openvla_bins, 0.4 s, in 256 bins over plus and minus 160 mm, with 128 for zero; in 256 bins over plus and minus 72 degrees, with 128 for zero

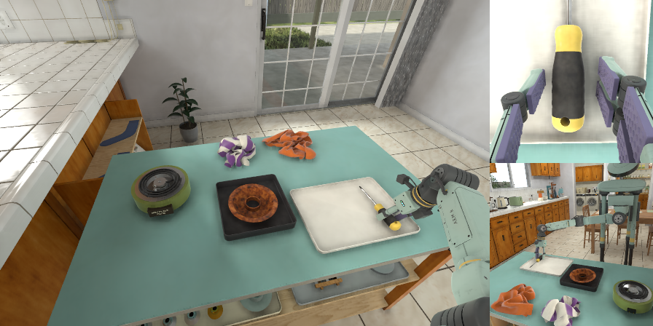R 486 174 744, -6 53 85, 98 -13 15, 52. Base. Head -22 40. Camera 642, 0 -77 -64

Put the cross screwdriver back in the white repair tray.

128 116 117 127 128 128 111 128 128 128 128 128
